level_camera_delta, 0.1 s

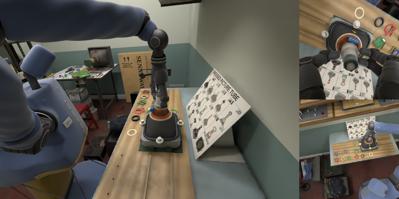R 22 320 564, -2 100 3, -21 -4 98, 50, tips 0 -37 160, 15 36 162, -15 35 161. Base. Camera 522, -4 48 88, 100 8 0

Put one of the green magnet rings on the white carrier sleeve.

R493489498500500500501t500500500i500501500m500500500 B500500500
